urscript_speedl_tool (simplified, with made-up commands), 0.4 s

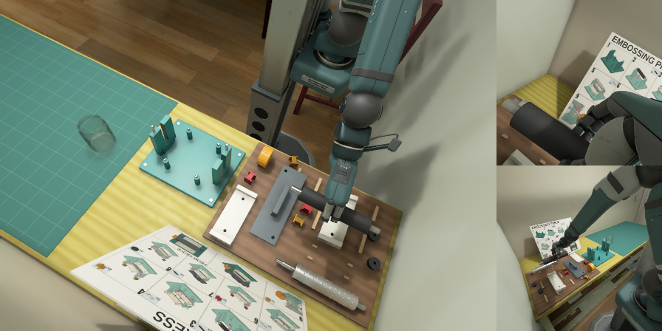R 260 605 206, 18 97 -18, -46 -7 -88, 32, tips 15 24 124, 20 71 125, 4 71 125. Base. Camera 790, 8 89 45, 100 -9 0

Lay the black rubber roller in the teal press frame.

speedl(in_tool([-0.020, -0.023, -0.009, -0.06, -0.01, -0.01]), a=5)
rq_move(209)
set_thumb([0.000, 0.000, 0.000])
set_index([0.000, 0.000, 0.000])
set_middle([0.000, 0.000, 0.000])
set_base([0.000, 0.000, 0.000])
